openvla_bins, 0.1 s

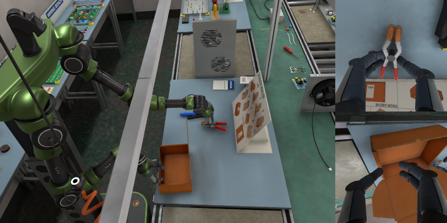R -37 306 1432, 56 42 72, -8 -84 54, 35, tips 0 -26 146, 12 25 147, -12 26 147. L 271 74 1784, 34 75 57, 29 -66 69, 24, tips 0 20 144, 12 -19 146, -12 -23 146. Base. Camera 1342, -11 -72 -69

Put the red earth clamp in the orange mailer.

128 128 128 128 128 128 70 128 128 128 128 128 128 128 128 128 121 124 124 129 131 132 17 128 127 127 128 129 127 128 129 127 128 128 128
